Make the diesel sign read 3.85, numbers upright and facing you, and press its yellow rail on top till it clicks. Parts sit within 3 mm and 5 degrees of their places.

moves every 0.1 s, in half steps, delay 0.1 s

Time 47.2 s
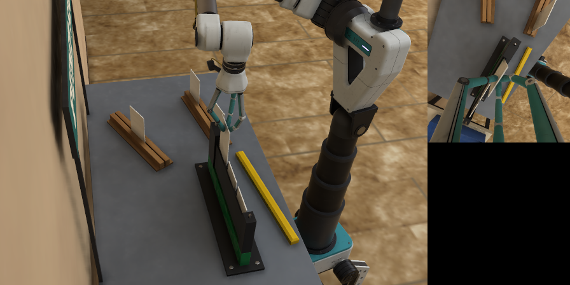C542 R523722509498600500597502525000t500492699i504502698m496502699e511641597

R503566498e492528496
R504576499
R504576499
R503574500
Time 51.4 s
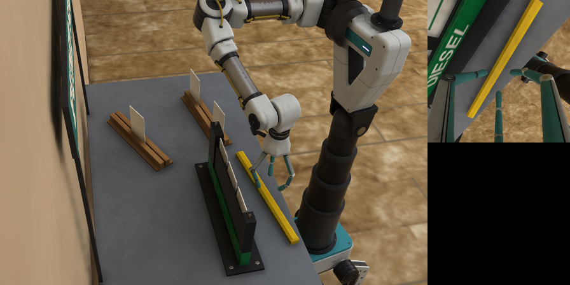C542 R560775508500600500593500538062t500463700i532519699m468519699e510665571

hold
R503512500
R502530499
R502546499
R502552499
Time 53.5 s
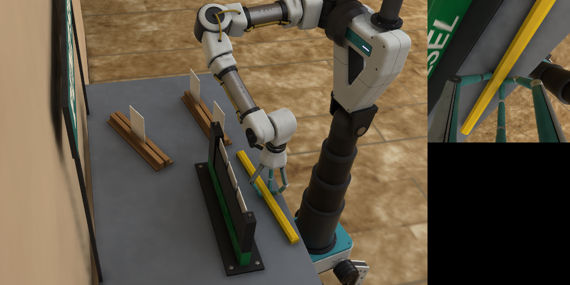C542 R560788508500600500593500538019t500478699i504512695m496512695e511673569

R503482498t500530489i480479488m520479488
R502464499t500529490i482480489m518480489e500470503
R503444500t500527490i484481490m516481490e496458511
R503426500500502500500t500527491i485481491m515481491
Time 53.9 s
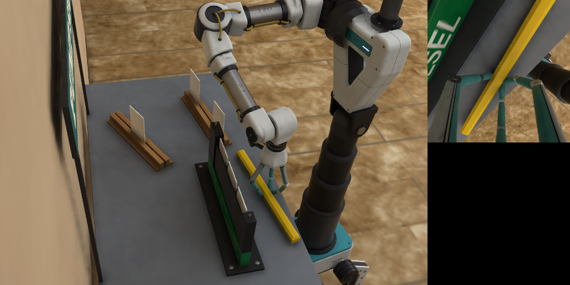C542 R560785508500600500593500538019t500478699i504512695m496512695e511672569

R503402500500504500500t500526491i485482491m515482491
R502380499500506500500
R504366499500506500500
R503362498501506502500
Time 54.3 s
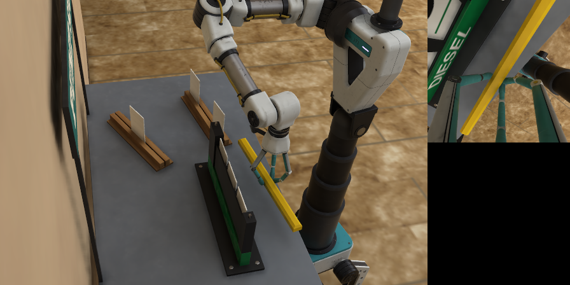C542 R560770508500600499593500536019t500477699i504512695m496512695e510662572

R504360499503506500500e505420532
R500360497502506499500e511422530
R492364493502506499500
R479372483500508500500
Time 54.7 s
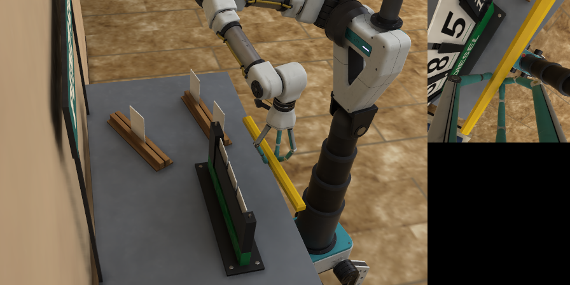C542 R560746508500600500595500532019t500477699i504512695m496512695e511648577

R458398470500508500500
R437426456500508500500
R421460448
R411480443500506500500
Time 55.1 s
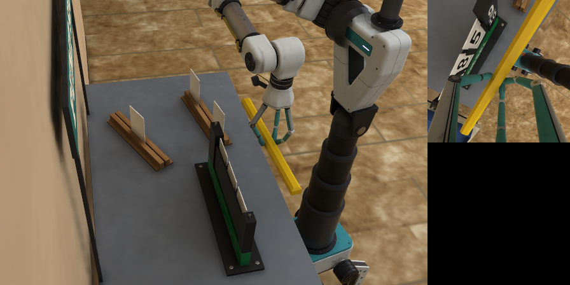C542 R553728503500600500596500528019t500477699i504512695m496512695e513640581

R410492441
R411498443501506502500
R425506450
R440516460500504503500
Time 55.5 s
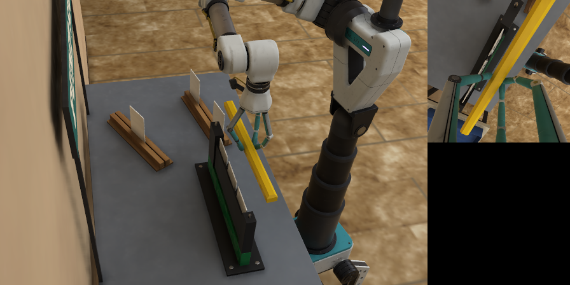C542 R537725494501600500597499525019t500477699i504512695m496512695e513642578

R466524476
R486528488
R498522497
hold
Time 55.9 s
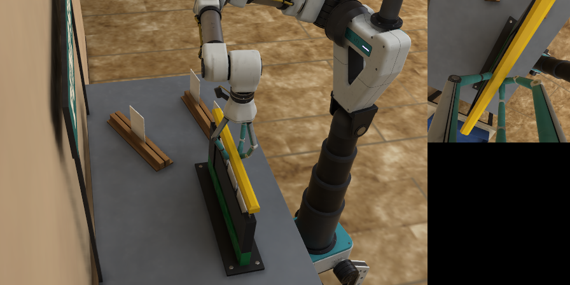C542 R529729489501600501597499523019t500477699i504512695m496512695e512646575

hold
hold
hold
R503498498498500501500
R503502498498500504500
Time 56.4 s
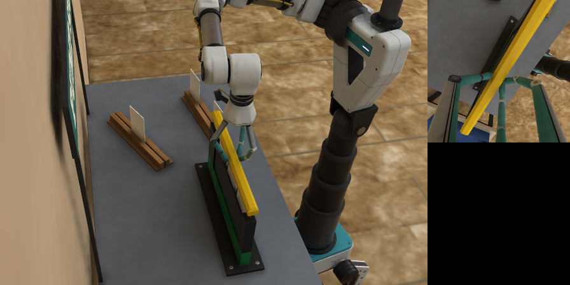C542 R528731489500600500597500523019t500477699i504512695m496512695e512646575

R503506498499500506500
R503510498501500507500
R505512496501500507500
R505512496499500506500
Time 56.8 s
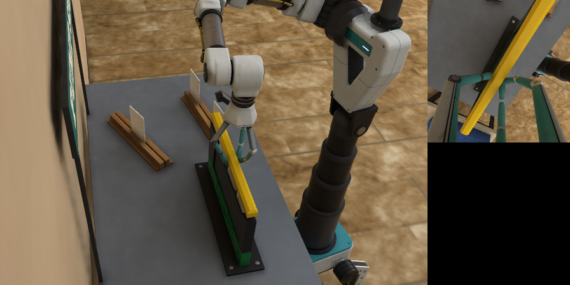C542 R528732488497600500597503523019t500477699i504512695m496512695e512646575

R504510499
R503510500500500503500
R503510500
R502510499
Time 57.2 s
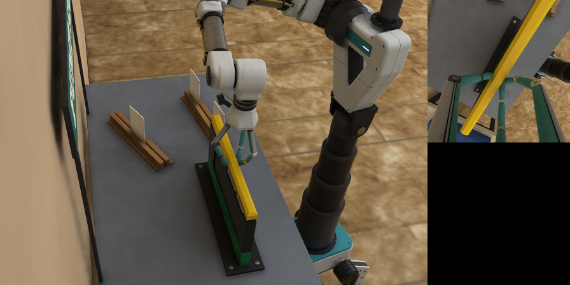C542 R528735488495600499597505523019t500477699i504512695m496512695e512646574

R503510498
R503510498
R504508499
hold
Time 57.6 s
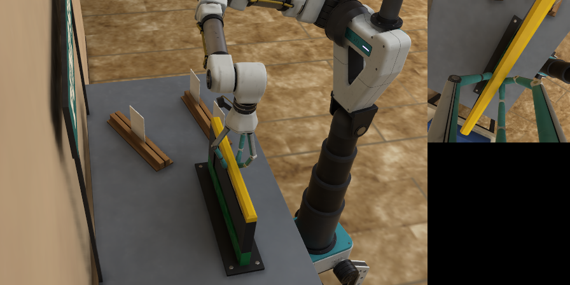C542 R528737488495600499597505523019t500477699i504512695m496512695e512647574

R502498499
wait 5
R503504500t500532488i479478487m521478487
R503510500t500542482i467471478m533472478
R503518500t500543481i466471476m534471476
R502524499
R502528499t500543481i466470476
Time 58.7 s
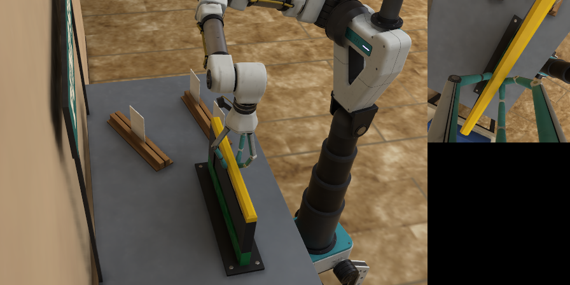C542 R528737488495600499597506523019t500478698i504512695m496512695e512648574

R502532499
R502532499
R502528499
R502520499
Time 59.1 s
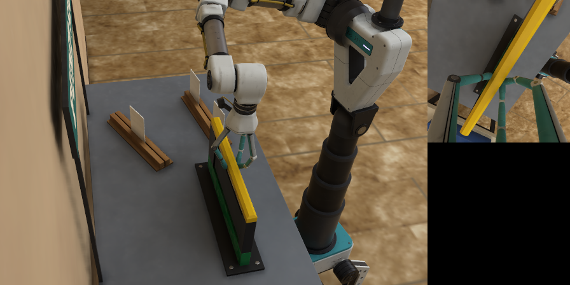C542 R528738488494600499597506523018t500478698i504512694m497512694e512648573

R502508499
R502498499
R502490499
R504488499
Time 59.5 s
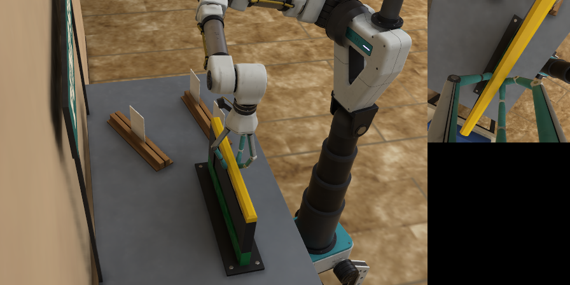C542 R528738488494600499597506523019t500478698i503512695m497512694e512648573

R504490499
hold
hold
R504494499t500522493i482484490m518484490
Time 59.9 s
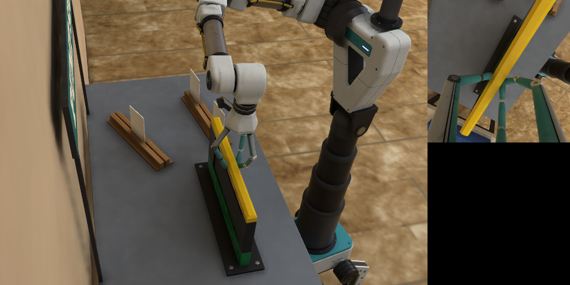C542 R528737488495600500597505523019t500478698i503513695m497513695e512648573

Rt500501500i499500500m501500500
R503482498t500499500i501500500m499500500
R503464498t500499500i501501500m499501500
R503432500t500499499i501500499m499500499
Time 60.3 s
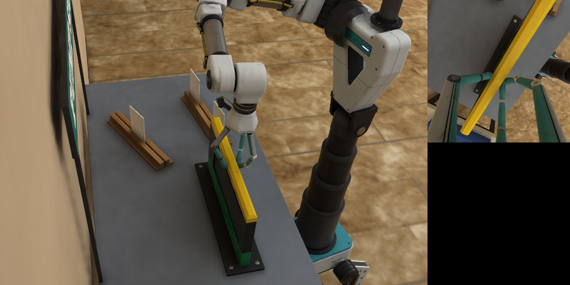C542 R528737488495600499597505523023t500476698i505514696m495514696e512648574

R505404503t500498499i501500499m499500499
R511384514t500490501i515504502m485504502
R519376523t500484502i523506504m477506504
R525380534t500483502i525506504m475506504
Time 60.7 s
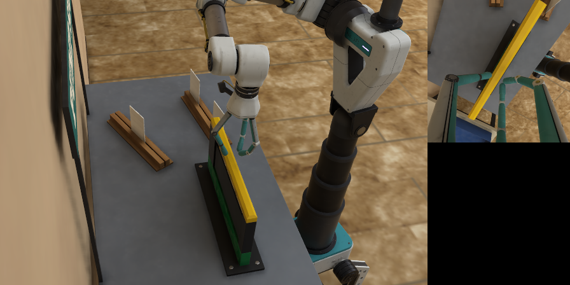C542 R528722489494600499597506523028t500473698i509515696m491515695e514641576

R528394542t500491501i516504502m484504502
R527420537t500498500m492502501
R521444527t500502500i503501500
R513470513i502500500m498500500
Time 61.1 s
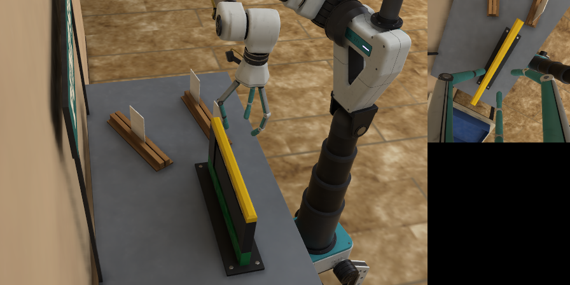C542 R532703495494600499597506523068t500457700i534521699m466521699e516632582

hold
hold
hold
hold
